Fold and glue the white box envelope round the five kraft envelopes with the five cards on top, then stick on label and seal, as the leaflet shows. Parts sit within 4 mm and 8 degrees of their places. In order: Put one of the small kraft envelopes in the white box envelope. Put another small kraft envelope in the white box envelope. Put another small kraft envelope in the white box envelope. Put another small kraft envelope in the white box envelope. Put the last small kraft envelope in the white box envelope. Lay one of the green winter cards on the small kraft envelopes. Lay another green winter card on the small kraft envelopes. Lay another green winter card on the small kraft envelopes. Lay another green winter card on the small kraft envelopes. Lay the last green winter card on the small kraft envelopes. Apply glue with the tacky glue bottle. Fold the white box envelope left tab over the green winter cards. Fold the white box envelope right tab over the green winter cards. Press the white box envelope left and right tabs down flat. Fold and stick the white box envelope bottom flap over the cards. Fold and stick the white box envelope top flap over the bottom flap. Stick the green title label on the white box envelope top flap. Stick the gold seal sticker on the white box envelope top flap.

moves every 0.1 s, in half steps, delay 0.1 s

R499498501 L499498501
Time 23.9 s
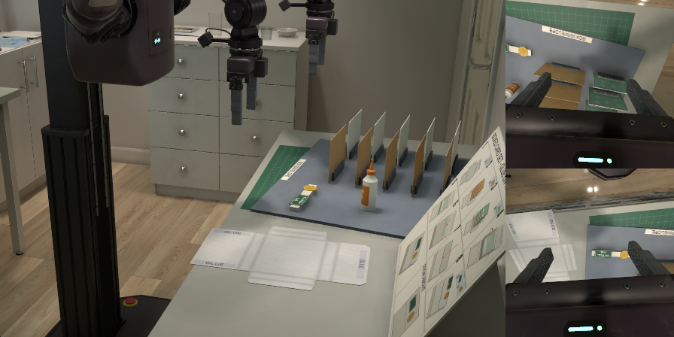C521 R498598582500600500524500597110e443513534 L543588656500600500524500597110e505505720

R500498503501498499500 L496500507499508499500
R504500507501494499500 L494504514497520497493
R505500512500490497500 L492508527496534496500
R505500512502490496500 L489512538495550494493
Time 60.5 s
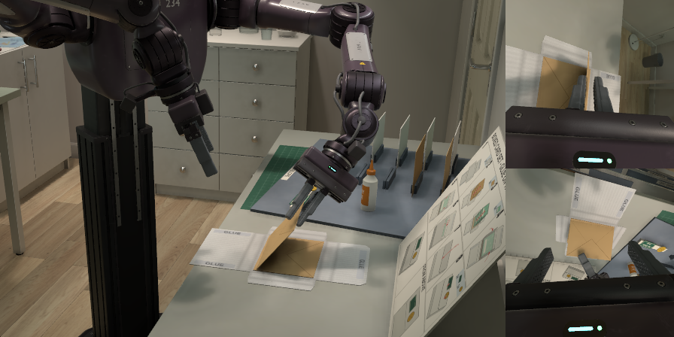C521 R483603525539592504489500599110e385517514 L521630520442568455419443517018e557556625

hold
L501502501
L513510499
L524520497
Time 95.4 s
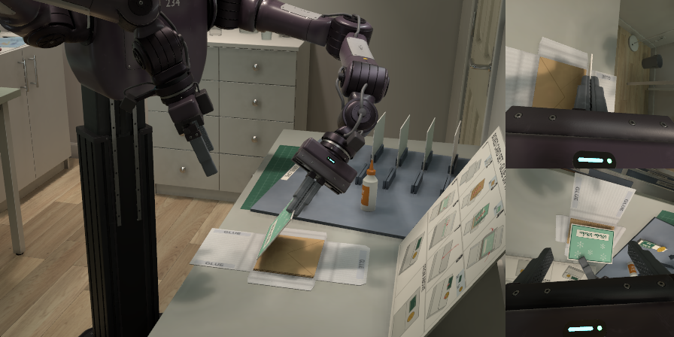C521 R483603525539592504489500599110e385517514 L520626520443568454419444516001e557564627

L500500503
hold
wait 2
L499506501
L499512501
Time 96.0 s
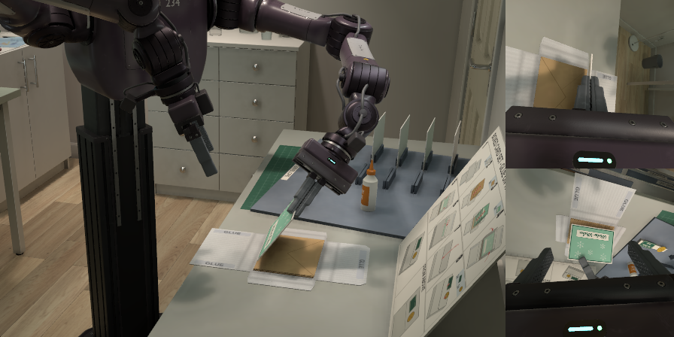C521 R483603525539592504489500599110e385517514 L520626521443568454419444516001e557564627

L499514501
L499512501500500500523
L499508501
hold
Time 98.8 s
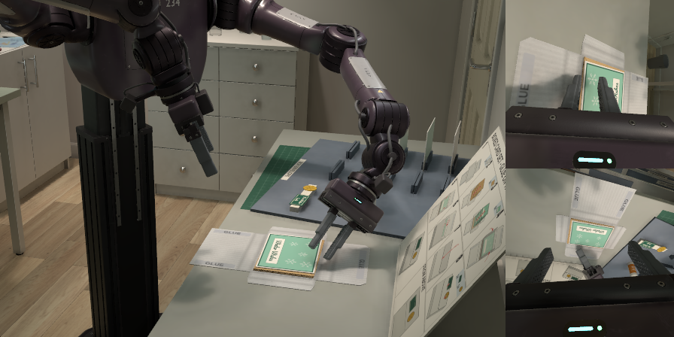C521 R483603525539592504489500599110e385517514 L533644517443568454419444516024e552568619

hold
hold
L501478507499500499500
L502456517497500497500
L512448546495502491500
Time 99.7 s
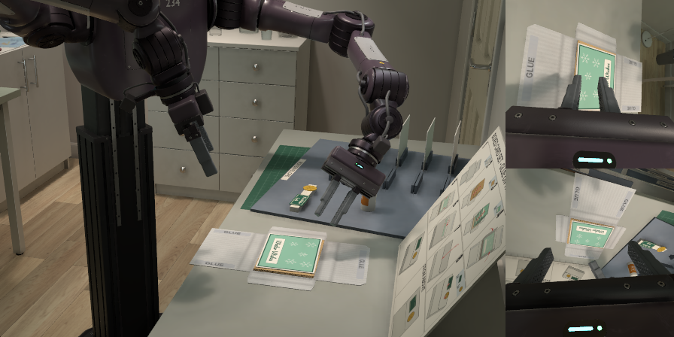C521 R483603525539592504489500599110e385517514 L537632532450572452414453520024e560562639

L527466600494506481500
L526470601494508481500
L527474603495508480500
L527478603495508480500
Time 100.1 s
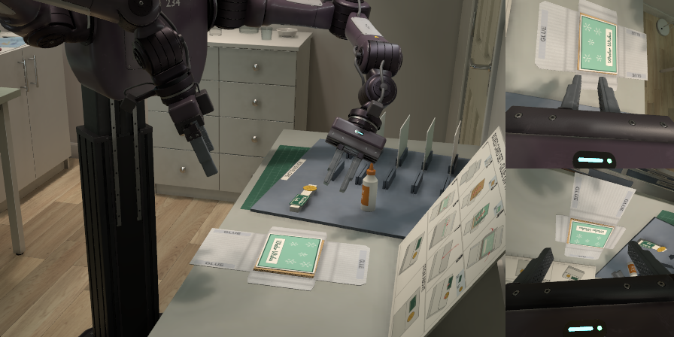C521 R484603525539592504489500599110e385517514 L544625554459576450409468526024e560556663

L529482604495506480500
L527486606495506480500
L527490606495506483500
L527492606498506486500
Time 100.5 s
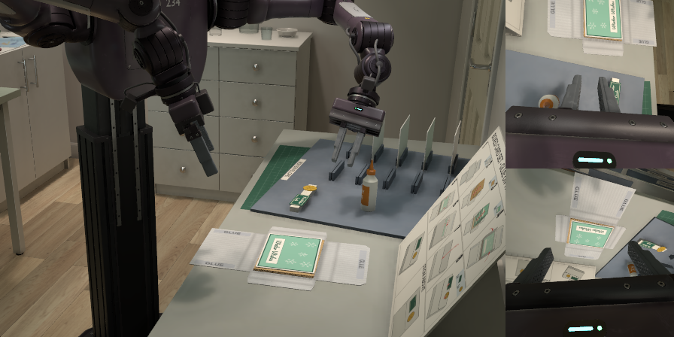C521 R484603526539592504489500599110e385517514 L550621577469580448406484532024e553550685

L527492606499506487500
L526494604499504490500e444486566
L526494604497502491500e438488560
L526494604499504493500e443486553
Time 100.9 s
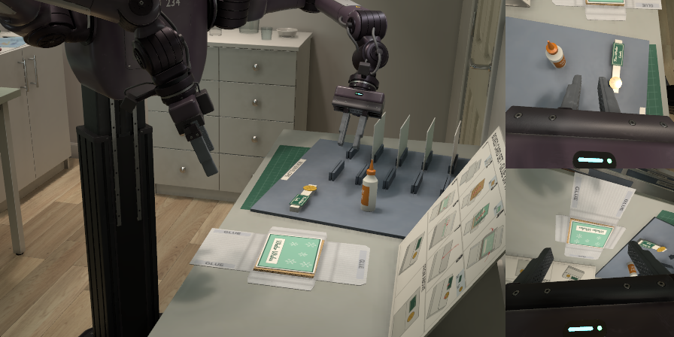C521 R484603526539592504489500599110e385517514 L557619601475582448407494535024e540546702

L526494607500504492500e443482545
L526494607500502494500e446482536
L526492604500502497500e455482528
L524494606
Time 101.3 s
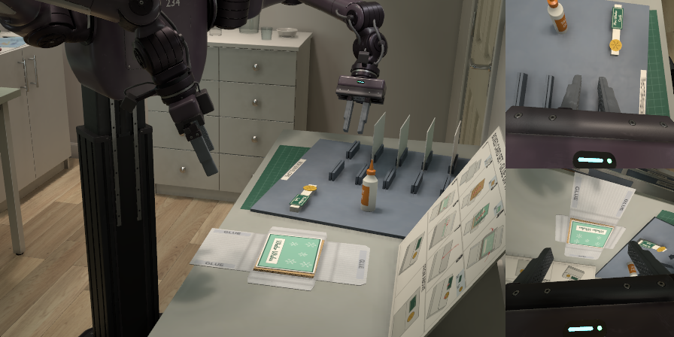C521 R484603526539592504489500599110e385517514 L563618624479582447407500537024e526542713

L526492604
L525492603
L522494597
L517494580
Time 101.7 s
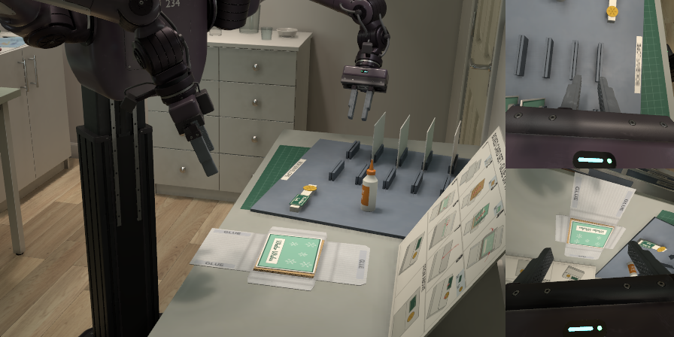C521 R484603526539592504489500599110e385518514 L569617647478582448407500538024e518537717

L512496557
L506498530
L500498508
hold
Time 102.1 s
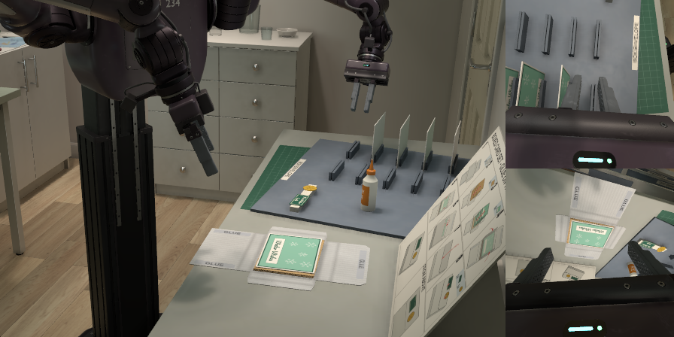C521 R484603526539592504489500599110e385518514 L572616660478582448407500538024e517533717

hold
hold
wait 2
L494498500
hold
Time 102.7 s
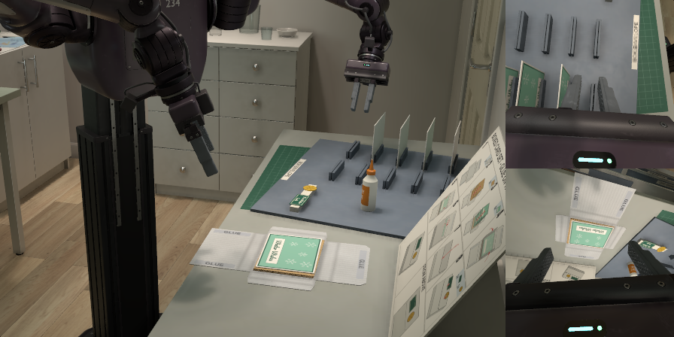C521 R484603526539592504489500599110e385518514 L572616660478583448407499538024e517533717

L496498498
hold
hold
L513502499
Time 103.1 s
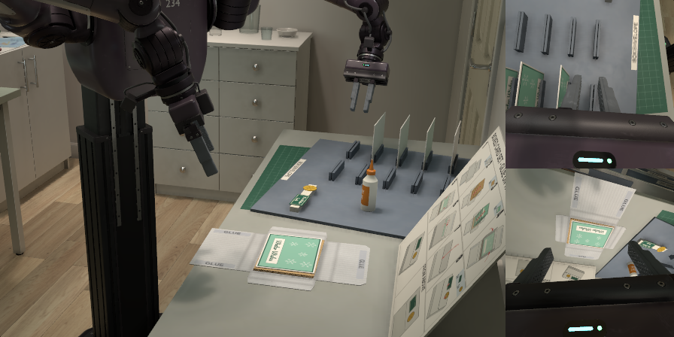C521 R484603526539592504489500599110e385518514 L572616660478583448407499538024e517533717

L530506494
L543510490
L546512490
L537518493e538500479
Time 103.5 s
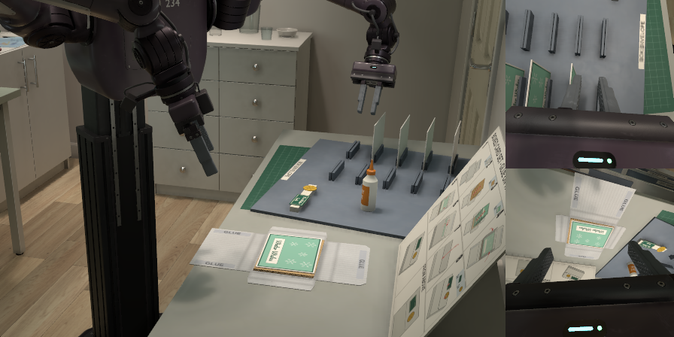C521 R484603526539592504489500599110e385518514 L578618659478582448407499538024e523534714

L524522497e529496481
L510526499e519502488
L501524499e510510496
L499514501
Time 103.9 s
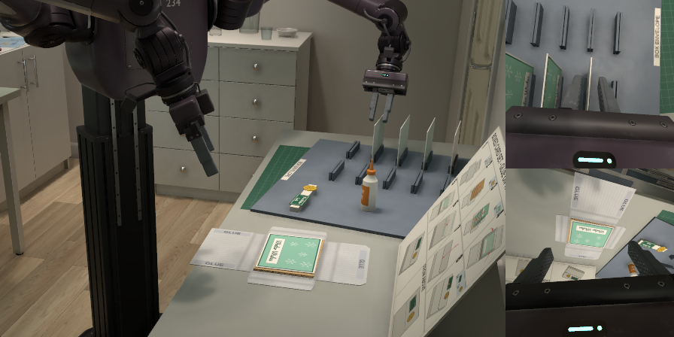C521 R484603525539592504489500599110e385518514 L584623657478582448407499538024e529534710

hold
hold
L497498500500500497476
hold
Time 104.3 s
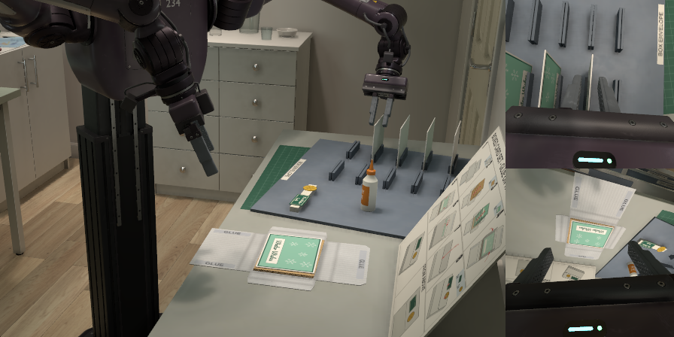C521 R484603526539592504489500599110e385518514 L584625657478582448407499538024e530535710

L497498500500500500500
hold
hold
hold
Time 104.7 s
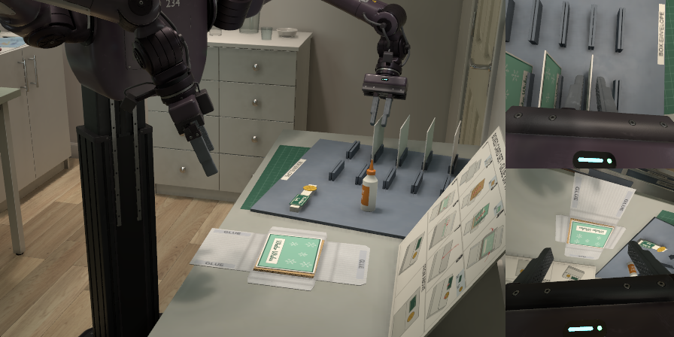C521 R484603526539592504489500599110e385518514 L584625657479583448407500538011e530535710

L496494501
L497476500
L496458498
L488454481500498503500
